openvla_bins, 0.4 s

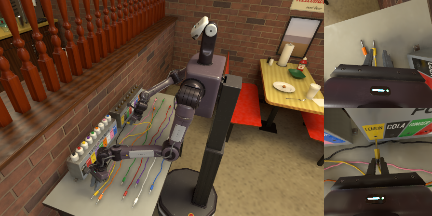R -235 116 1565, -45 63 63, 31 -55 77, 13. L -377 436 1127, -32 91 28, -76 -42 49, 27. Base. Camera 1878, 5 -80 -60

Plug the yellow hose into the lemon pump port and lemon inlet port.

128 128 128 128 128 128 0 130 136 131 129 121 123 62 128 128 128
